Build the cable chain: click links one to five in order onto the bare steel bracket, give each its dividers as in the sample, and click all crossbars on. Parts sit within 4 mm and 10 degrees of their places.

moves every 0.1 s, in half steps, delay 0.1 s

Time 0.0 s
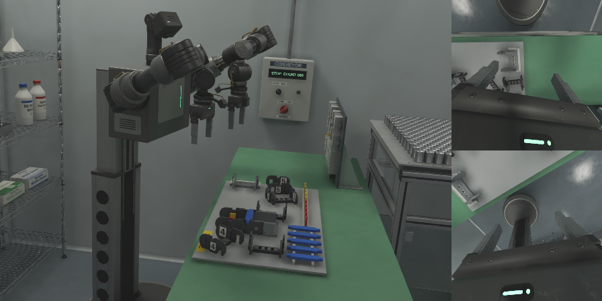C515 R484610694500600500462500407110e468534636 L517610764500600500538500593110e542525819

hold
B500500498
B500500493
B500500484
B500500475
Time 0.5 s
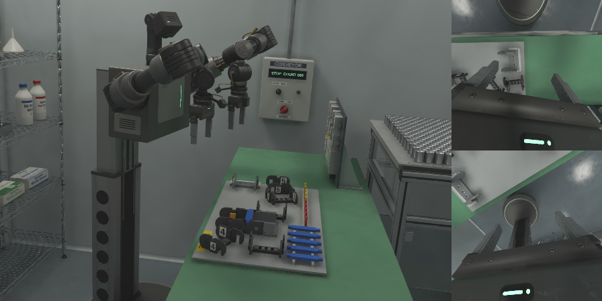C515 R483610694500600500461500408110e467534635 L517610763500600500539500592110e542525818

B500500468
R498500496 B500500461
L499500497 B500500453
B500500446
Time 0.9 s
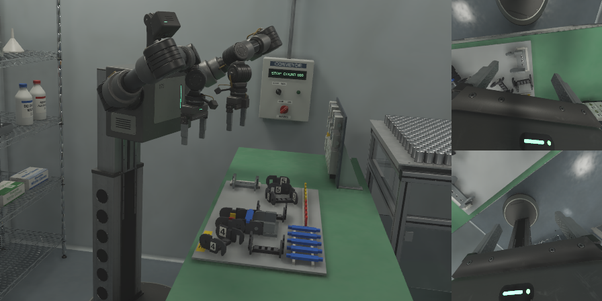C515 R476610688500600500452500412110e456534632 L516610754500600500548500588110e546525808

B500500440
B500500435
B500500429
R497500501 B500500423
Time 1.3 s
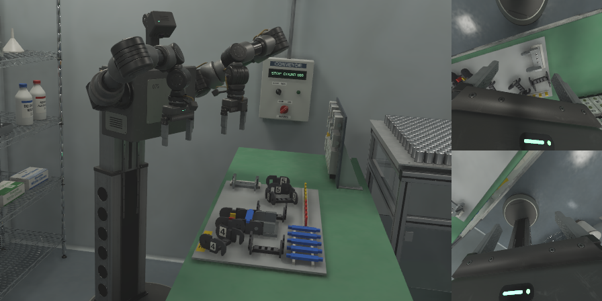C515 R461610679500600500438500422110e433534627 L513611737500600500562500578110e551525786

B500500420
B500500418
B500500415
B500500413
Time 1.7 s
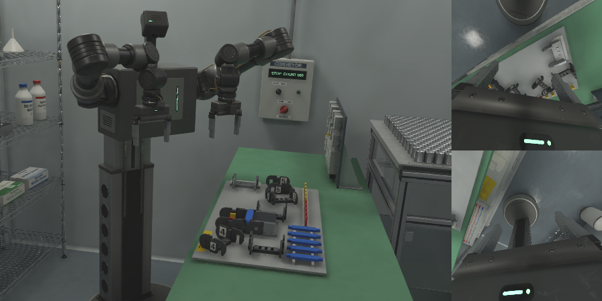C515 R440610672500600500421500438110e401534628 L503610717500600500578500562110e552525756

B500500411
B500500412
B500500410
L497498501 B500500413
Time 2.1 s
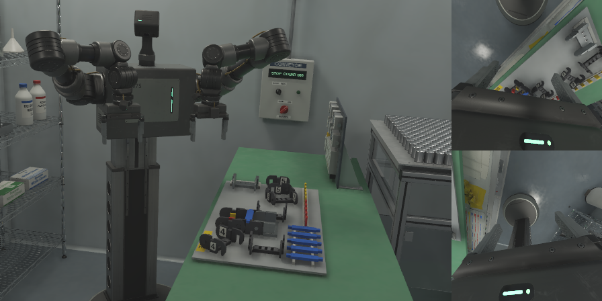C515 R416610670500600500408500460110e367534637 L488610698500600500592500540110e545525724

B500500414
B500500419
B500500421
L502500501 B500500425
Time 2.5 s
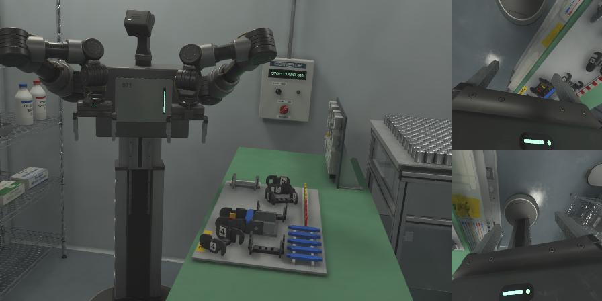C515 R392610674500600500401500483110e337534654 L469610683500600500599500517110e531525695

B500500430
B500500435
B500500441
B500500448
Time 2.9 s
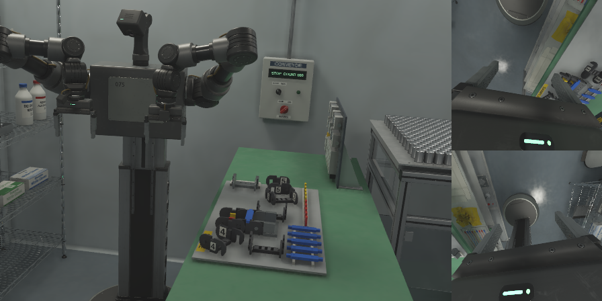C515 R375610681500600500400500503110e316534673 L452610675500600500600500498110e514525674

B500500454
R503500499 L502500501 B500500462
B500500469
B500500477
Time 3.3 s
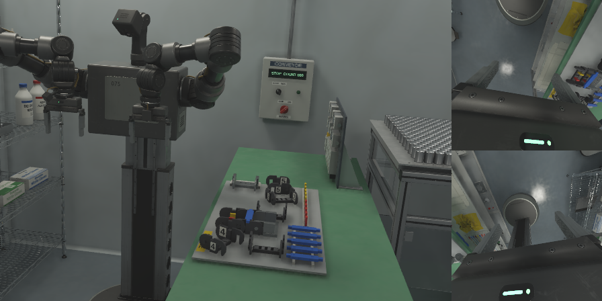C515 R365610688500600500401500515110e304534688 L440610672500600500599500485110e500525662

L503500499 B500500485
R503498499 L504500500
B504500499
B513500502
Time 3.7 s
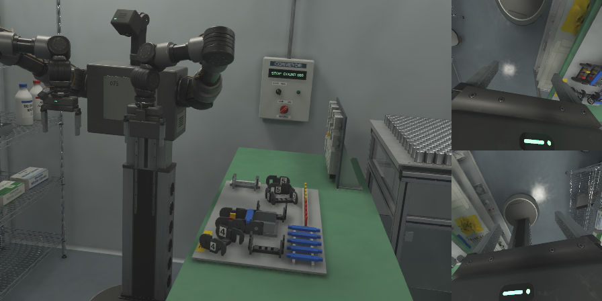C515 R362610690500600500402500519110e301534694 L437610672500600500598500481110e495525658

B524500503
B534500504
B543500505
B552500505
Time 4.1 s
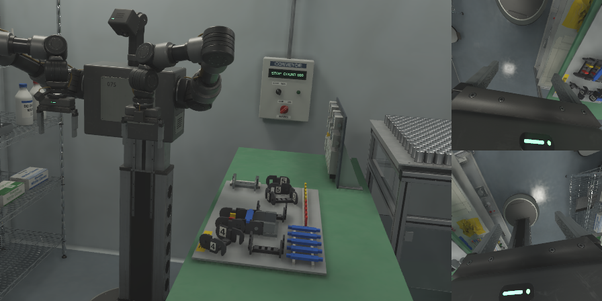C515 R361609679500600499402500518110e300534684 L436610662500600500598500482110e495525650

B558500506
B564500507
B570501508
B573501508
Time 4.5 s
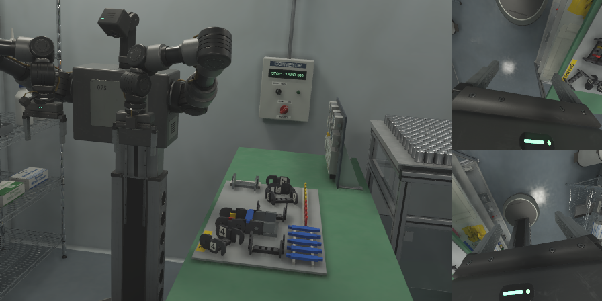C515 R358609654500600499401500516110e297534660 L433610638500600500599500484110e492525629

B572501507
B570500505
B569500506
B566500506
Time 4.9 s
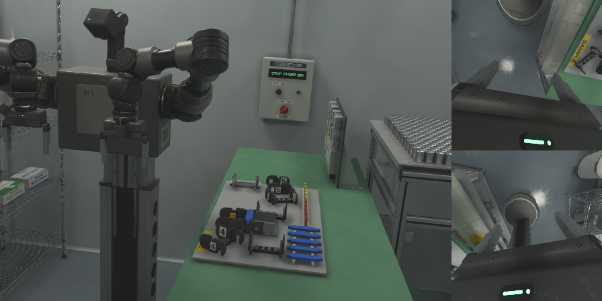C515 R355610623500600500401500514110e294534628 L431611608500600500599500486110e490525601

B561500507
B553500505
R501500503 B545500505
B535500504
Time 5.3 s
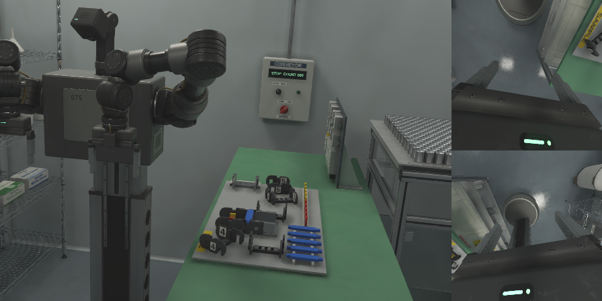C515 R353610598500600500401500513110e292534602 L429611584500600500599500487110e488525578

B525500503
B516500502
B506500502
B500500506
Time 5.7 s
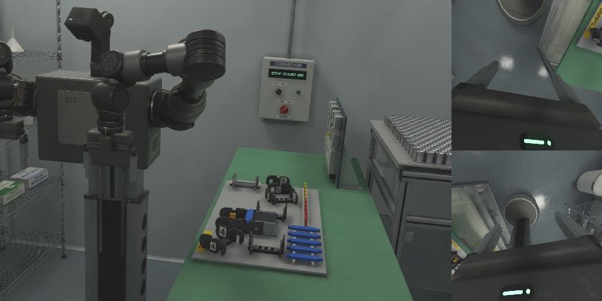C515 R352610589500600500401500512110e291534589 L428611576500600500599500488110e488525567

B499500515
B500500525
B500500535
R503500495 B500500544
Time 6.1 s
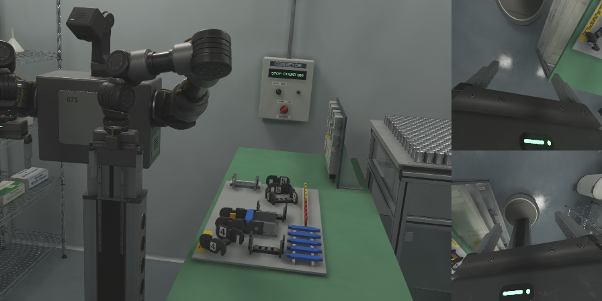C515 R356610587500600500400500507110e294534584 L433610578500600500600500493110e492525570

B500500553
L503500502 B500500560
B500500567
R502500501 B500500573
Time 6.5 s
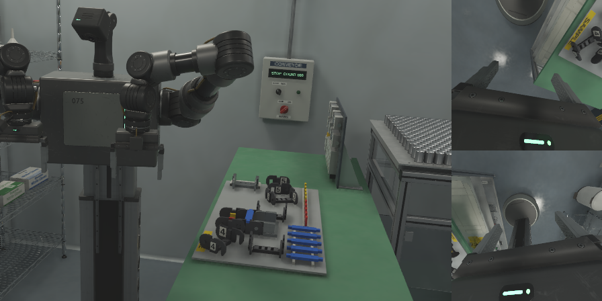C515 R370610580500600500400500491110e308534570 L447610583500600500600500509110e505525583

R503500499 B500500577
B500500581
B500500584
B500500587
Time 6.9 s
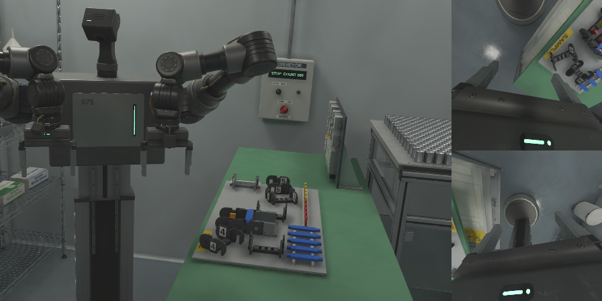C515 R391610574500600500405500469110e332534551 L466611594500600500595500531110e522525607

B500500587
B500500586
B500500584
B500500581
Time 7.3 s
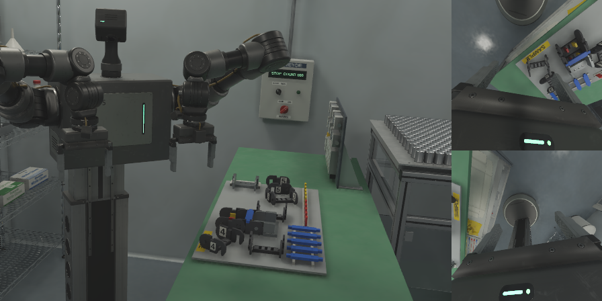C515 R415610574500600500415500447110e364534537 L483610612500600500585500553110e533525638

B500500577
B500500573
B500500566
B500500560
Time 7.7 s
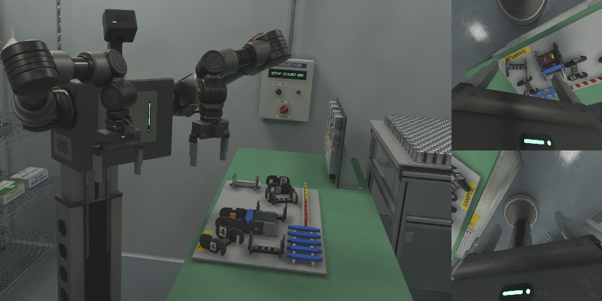C515 R436610578500600500429500430110e394534531 L493610630500600500571500570110e537525667

B500500552
B500500543
B500500535
B500500525
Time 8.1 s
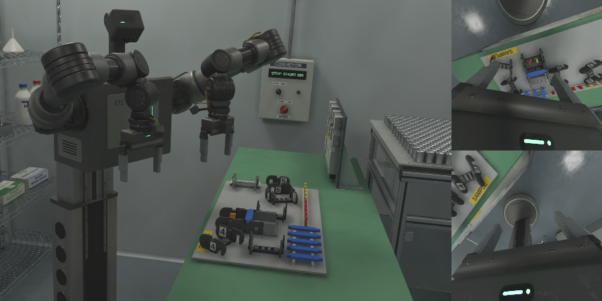C515 R448610584500600500439500420110e416534531 L498610643500600500561500580110e536525688

R497500498 B500500516
L498500496
hold
hold
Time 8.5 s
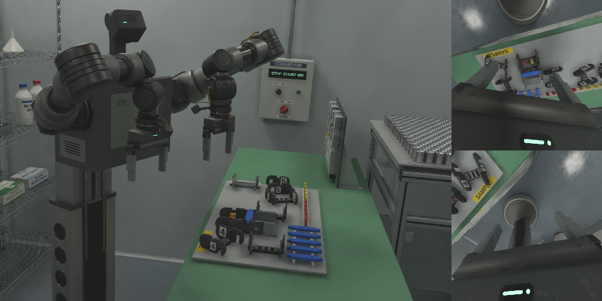C515 R452610585500600500443500418110e423534531 L499611646500600500557500582110e535525694

hold
hold
hold
R500496500 L500496500
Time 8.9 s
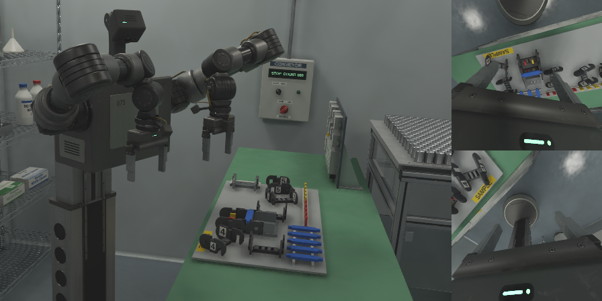C515 R451610585500600500442500418110e423534531 L499611646500600500557500582110e535525694

R500486500e500486500 L500486500e500486500
R500472500e500472500 L500472500e500472500
R499460502e500460500 L499460502e500460500
R499450502e497454501 L499450502e499454502
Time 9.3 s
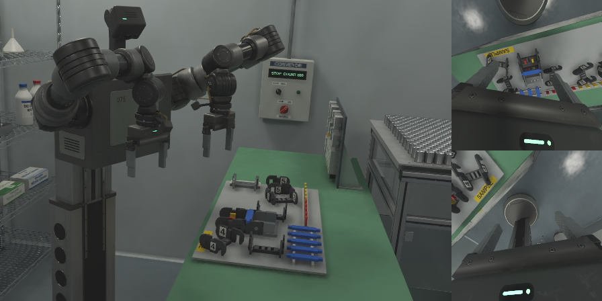C515 R451606585500600500442500418110e422532531 L499607646500600500558500582110e535522694

R500446500e497450501 L499446502e498452503
R500448500e497452501 L500448500e499452502
R498454499e500454500 L498454499e500454500
R500456500e500456500 L501458498e501454498
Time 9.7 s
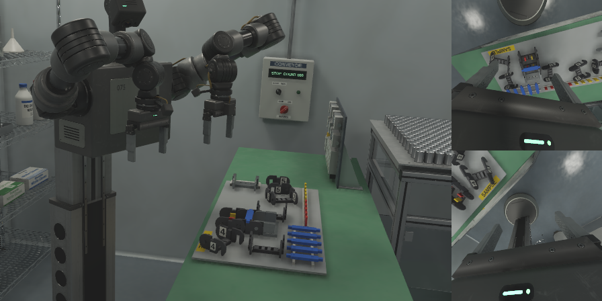C515 R451595585500600500442500418110e422522531 L499596646500600500558500582110e535512694

R500458500e500456500 L500458500e501456498
R500458500e500456500 L500456500e500456500
R500458500e500458500 L499456502e500458500
R500454500e500456500 L500456500e500456500
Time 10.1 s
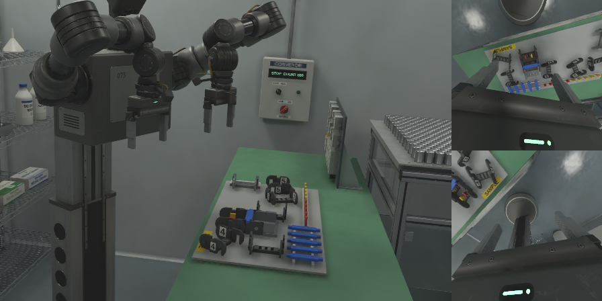C515 R451586585500600500442500418110e422513531 L499587646500600500558500582110e535503694

R499454502e500456500 L500456500e500456500
R500458500e500456500 L500458500e500456500
R500458500e500456500 L500456500e500456500
R500460500e503458499 L500458500e501458498
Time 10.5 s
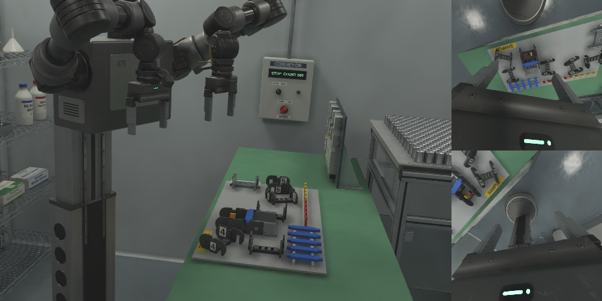C515 R451577585500600500442500418110e422504532 L499578646500600500558500582110e535494694

R499468502e506464499 L500468500e504464493
R500482500e506478499 L500482500e503478495
R500494500
L500500500
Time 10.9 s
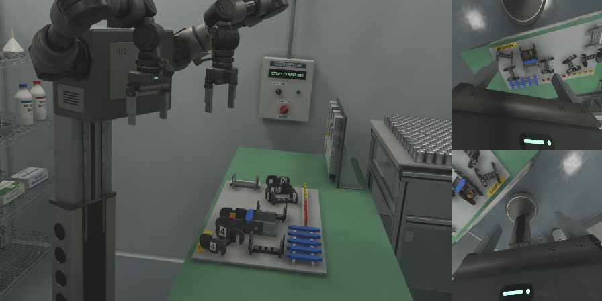C515 R451572585500600500442500418110e423496531 L499572646500600500558500582110e535487694

R500498500
hold
hold
R496498481500508500500e478494491 L511516505500484500460e499496506
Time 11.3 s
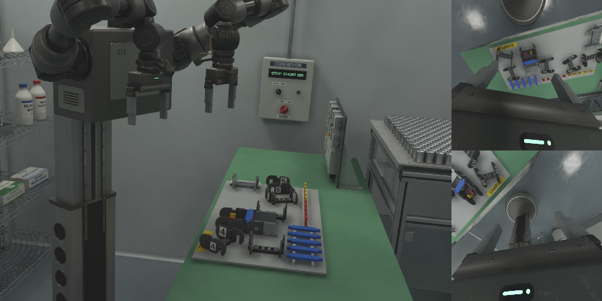C515 R451572585500600500442500418110e423496531 L499573646500600500558500582110e535487694

R492500460500516500500e453486485 L524538510500466500460e505504510
R490500437500526500500e428480479 L538556514500444500460e519528514
R488500424500530500500e421480479 L542564517500430500460e531548515
R489498420500532500500e419480482 L549572519500414500464e534558517
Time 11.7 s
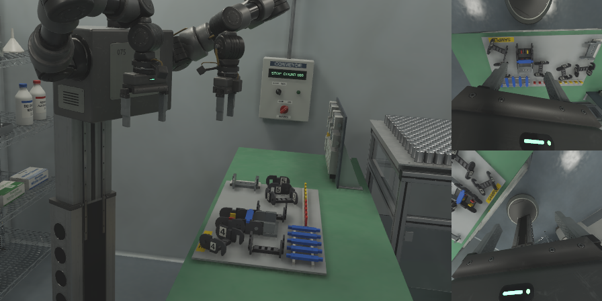C515 R450572576500600500432500427110e414494529 L504581648500600500532500595069e537489695

R489498427500530500500e428478490 L551574520500406500500e533560518
R492498445500522500500e447480498 L548574521500402500500e529560521
R494498461498516499500e466484502 L547570520498402499500
Re482488503 L544566520498400499500
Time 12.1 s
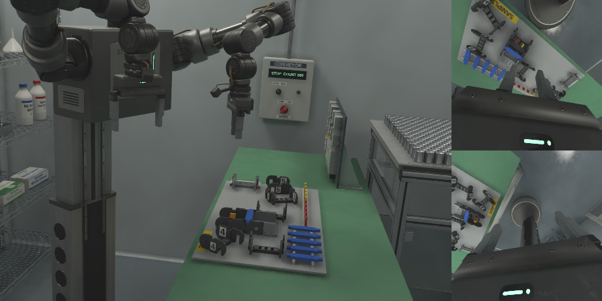C515 R448572562500600501420501440110e400490526 L514596652499600500467499594040e544501699

R499500494 L545566519501398498500
R500500500 L543562518500402500500
L542564517500400500500
L542562517498400499500
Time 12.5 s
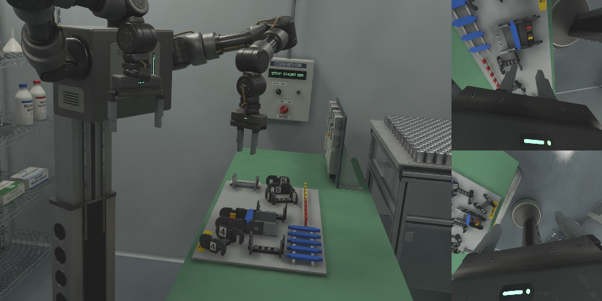C515 R447572561501600500418500442110e397489526 L523610655499600500413500550040e548513704

L542564517501400498500e510548518
L542562517501402498500e510554522
L543564518501402498500
L545568519498398499500
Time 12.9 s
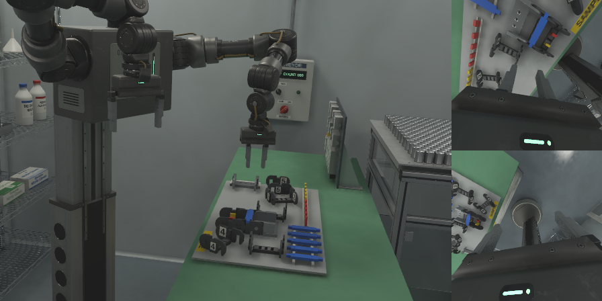C515 R447572561501600500418500442110e397489526 L532623659500600500402500481040e551524708

L547570520498400499500
L547574520500402500500
L545576519500404500500
L540574516499416497500e498548511
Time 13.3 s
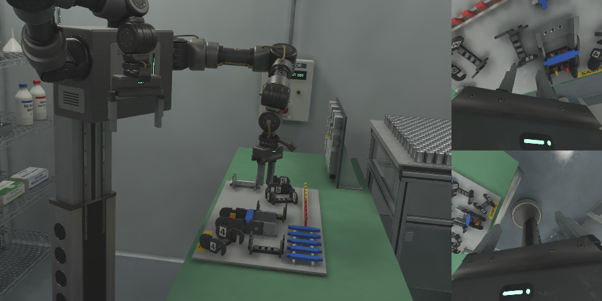C515 R447572561501600500418500442110e397489526 L542638663499600500438500421040e552537714

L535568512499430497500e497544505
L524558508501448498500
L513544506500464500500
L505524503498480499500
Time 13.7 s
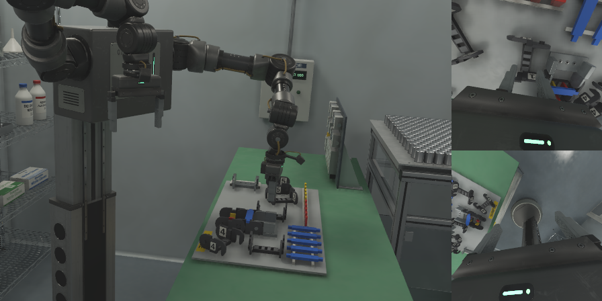C515 R447572561501600500418500442110e397489526 L548651665500600500480500402040e551547715

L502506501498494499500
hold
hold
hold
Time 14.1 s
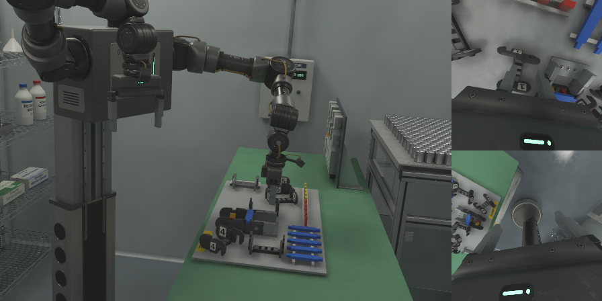C515 R447572561501600500418500442110e397489526 L548653665500600500485500401040e551549716

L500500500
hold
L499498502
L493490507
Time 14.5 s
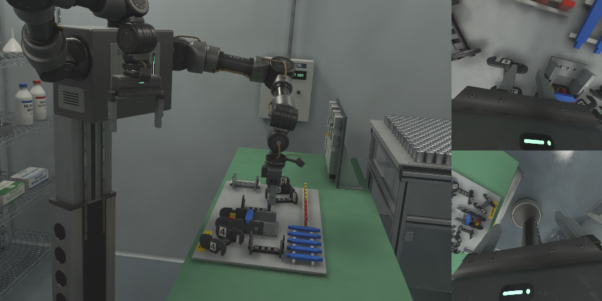C515 R447572561501600500418500442110e397489526 L548653665500600500485500401040e551549716

L484480514
L470480529500498500500
L458488540
L455500545500496500500
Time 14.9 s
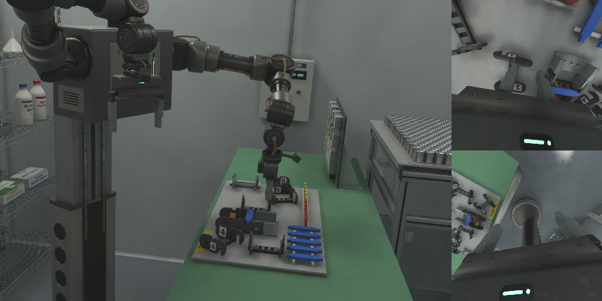C515 R447572561501600500418500442110e397489526 L544650669500600500486500401040e551548719

L457508542
L469514530
L482518517
L493514507
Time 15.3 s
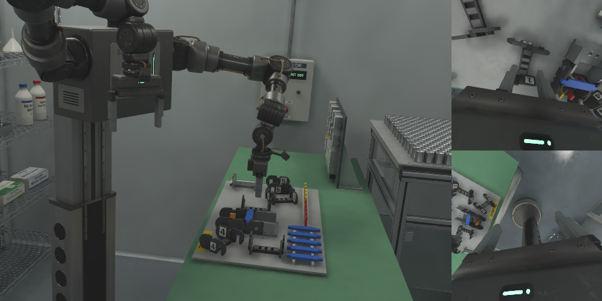C515 R447572561501600500418500442110e397489526 L537652677500600500487500401040e550549726

hold
hold
hold
L497518501
L497536501
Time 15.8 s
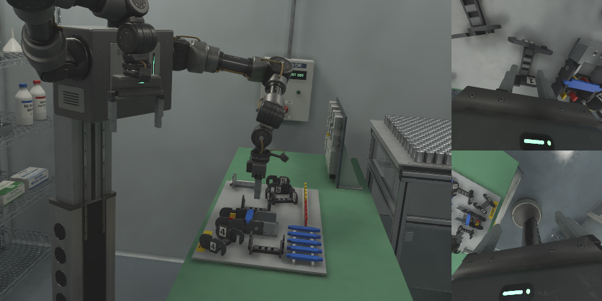C515 R447572561501600500418500442110e397489526 L536653677500600500487500401040e550551727

L497552501e496530483
L500556500
L500548500500498500500
L499536502
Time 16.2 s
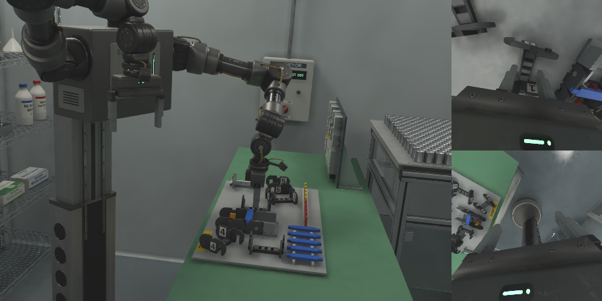C515 R447572561501600500418500442110e397489526 L536663677500600500487500401040e549556725

L500518500500500500500
hold
hold
hold
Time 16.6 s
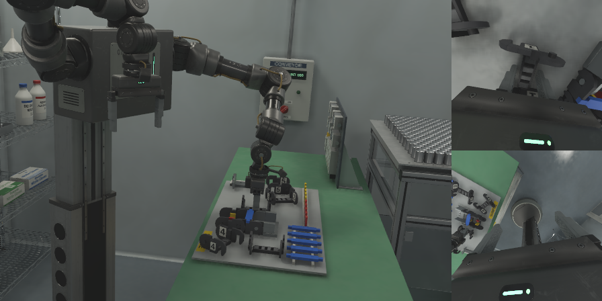C515 R447572561501600500418500442110e397489526 L536668677500600500488500401040e548559724

L500500500500500500460
hold
hold
hold
hold
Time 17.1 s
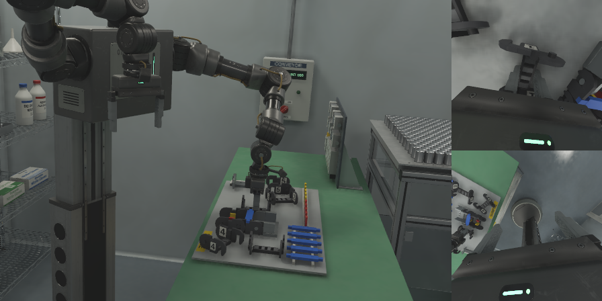C515 R447572561501600500418500442110e397489526 L536668677500600500488500401027e548559724

hold
L500488500
L500470500
L500444500
L500424500
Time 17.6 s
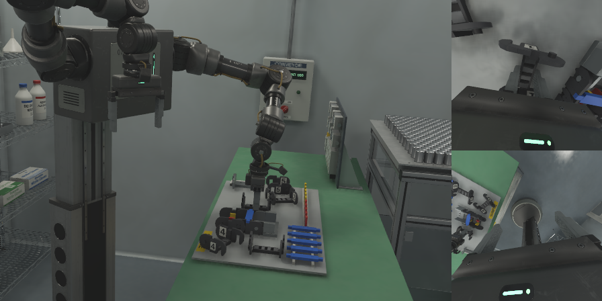C515 R447572561501600500418500442110e397489526 L536664678500600500488500401027e549558724

L496420518
L489430552e496450559
L483450588e483462591
L480474610500502500500e469478613
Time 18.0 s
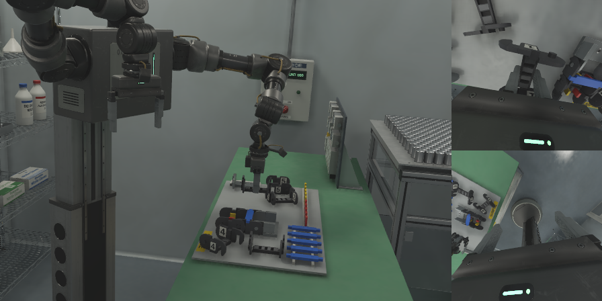C515 R447572560501600500418500442110e397489526 L535649684500600500488500401027e549548732

L477494620e458490624
L477500623500502500500e445492621
L476502617
L479504609
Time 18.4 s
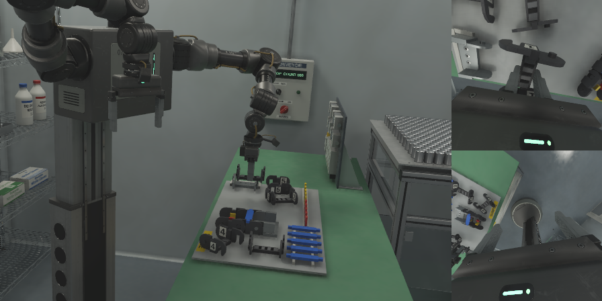C515 R447572561501600500418500442110e397489526 L531647708500600500486500401027e541545756

L480514596502502501500
L485526573
L492534547
L498534522
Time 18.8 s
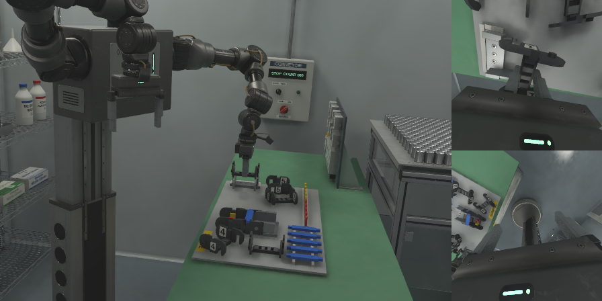C515 R447572561501600500418500442110e397489526 L527651726500600500485500401027e529544775

L501526506
hold
hold
hold
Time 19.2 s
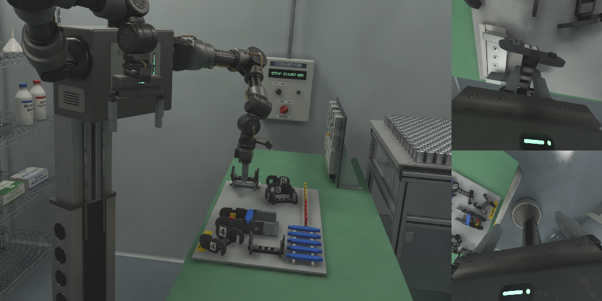C515 R448572561501600500418500442110e397489526 L527655727500600500485500401027e528546775

hold
hold
hold
hold
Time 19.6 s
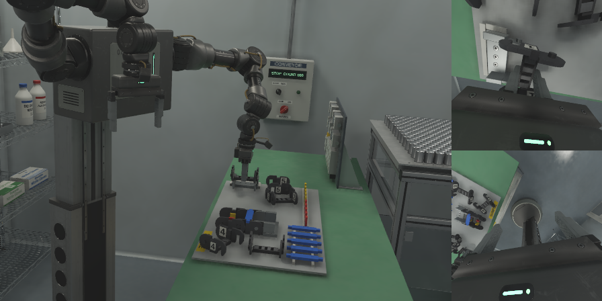C515 R447572561501600500418500442110e397489526 L527655728500600500486500401027e528546775

L499504497
L499510497
L500516500
L500522500498500499500
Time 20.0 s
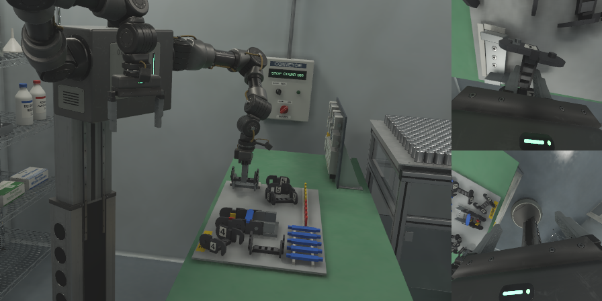C515 R447572561501600500418500442110e397489526 L527657727500600501485500401027e529547774

L500528500
L500532500
L500532500
L500532500
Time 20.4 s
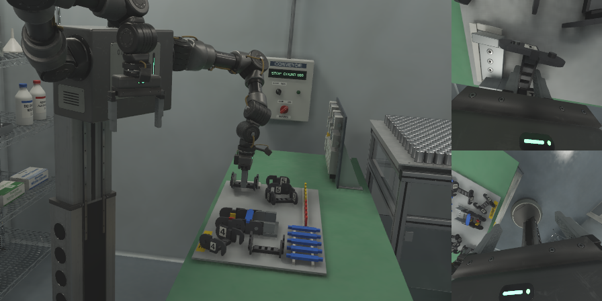C515 R447572561501600500418500442110e397489526 L527663727500600500486500401027e530549773

L500530500
L500528500
L499522502
L500520500
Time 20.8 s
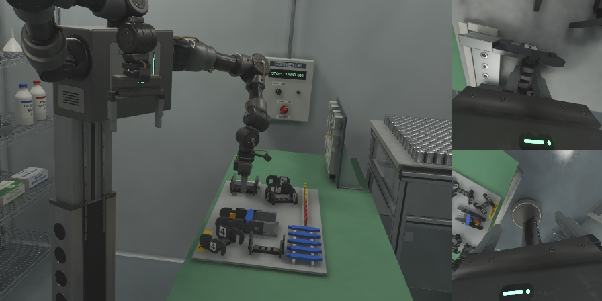C515 R447572561501600500418500442110e397489526 L527668727500600500486500401027e531552770

L500522500
L500520500
L500514500
L500508500
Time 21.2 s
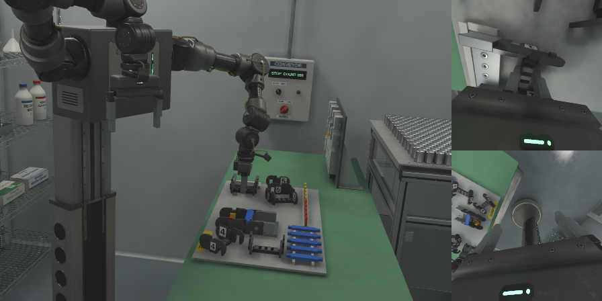C515 R447572561501600500418501442110e397489526 L527668727501600500486500401027e531552770

L500502500
L500496500
hold
hold
